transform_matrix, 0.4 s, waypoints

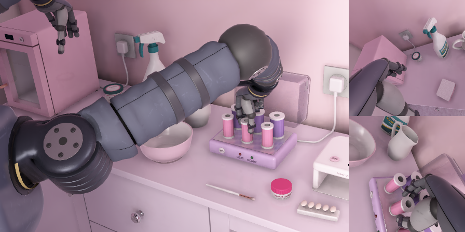R 598 -495 97, 0 0 -100, 95 32 0, 37, tips 15 21 124, 24 73 126, 6 73 125, -10 40 62, -21 39 57. L 611 -49 348, 0 0 -100, -100 0 0, 96, tips 15 12 123, 21 -106 124, 4 -106 125, -13 -107 122, -28 -104 102. Camera -589 -501 776, 87 14 -47, 11 -99 -9
right matrix: -0.320 0.947 0.004 0.598 0.947 0.320 0.002 -0.495 0.001 0.004 -1.000 0.097; gripper: 0.037; thumb: 0.015 0.021 0.124; index: 0.024 0.073 0.126; middle: 0.006 0.073 0.125; ring: -0.010 0.040 0.062; little: -0.021 0.039 0.057
left matrix: 0.001 -1.000 -0.001 0.611 -1.000 -0.001 0.000 -0.049 0.000 0.001 -1.000 0.348; gripper: 0.096; thumb: 0.015 0.012 0.123; index: 0.021 -0.106 0.124; middle: 0.004 -0.106 0.125; ring: -0.013 -0.107 0.122; little: -0.028 -0.104 0.102

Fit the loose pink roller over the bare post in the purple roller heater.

right matrix: -0.320 0.947 0.004 0.597 0.947 0.320 0.002 -0.493 0.001 0.004 -1.000 0.131; index: 0.024 0.073 0.125; ring: -0.010 0.040 0.065; little: -0.021 0.039 0.059
left matrix: 0.000 -1.000 0.000 0.611 -1.000 0.000 0.000 -0.049 0.000 0.000 -1.000 0.348
